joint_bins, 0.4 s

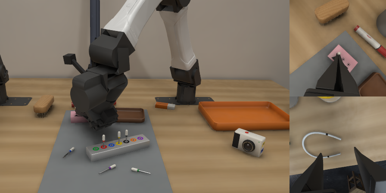R joints 1 25 72 83 91 3, 399 -297 127, 0 -2 -100, 4 100 -3, 75. L joints 44 28 105 53 53 82, 210 -36 36, -47 -38 -79, -64 77 1, 1. Camera 908 45 344, -93 13 -36, 12 99 5

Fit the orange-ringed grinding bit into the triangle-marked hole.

128 128 128 128 128 128 255 128 129 128 128 127 128 55
